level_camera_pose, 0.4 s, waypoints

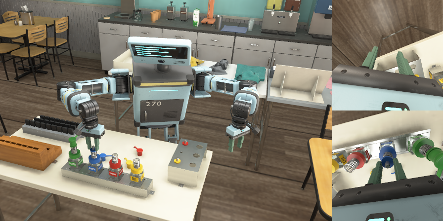R -323 850 1146, 0 100 0, -96 0 27, 29. L 349 837 1152, 0 100 0, -83 0 -56, 48. Base. Camera 1049, 1 49 87, 100 -3 0
R419712537500600500404500527029 L587709538500600500417500444048 B500500500

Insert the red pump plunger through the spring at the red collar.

R420709537500600500404500527032
